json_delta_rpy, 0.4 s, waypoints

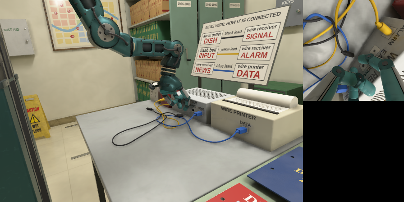R 481 -14 45, 38 -1 -93, 93 -2 38, 29, tips 0 29 104, 17 10 153, -17 10 153. Base. Camera 40 -635 298, 43 86 -27, 88 -47 -8

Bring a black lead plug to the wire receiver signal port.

{"arm": {"position": {"x": -15.0, "y": -1.4, "z": -0.1}, "rotation": {"roll": 0.0, "pitch": -7.7, "yaw": 1.1}, "thumb": {"thumb_x": 0.0, "thumb_y": 1.1, "thumb_z": 2.0}, "index": {"index_x": -0.2, "index_y": 0.0, "index_z": 0.0}, "middle": {"middle_x": 0.2, "middle_y": 0.0, "middle_z": 0.0}}, "base": {"forward": 0.1, "left": 0.0, "turn_left": 0.0}}
